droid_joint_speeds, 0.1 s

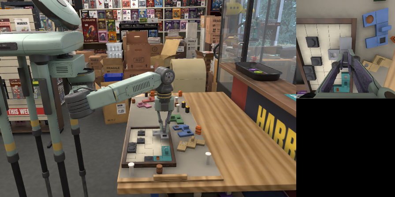R joints 82 98 -77 110 -78 99 -59, 637 -201 71, 0 0 -100, 100 -2 0, 11. Torso joints 618. Base. Camera 565 -1132 550, 0 94 -34, 100 -1 -2

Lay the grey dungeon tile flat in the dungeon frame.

[0.00, 0.00, 0.00, 0.00, 0.00, 0.00, 0.00, 1.00, 0.000, 0.000, 0.000, 0.00]
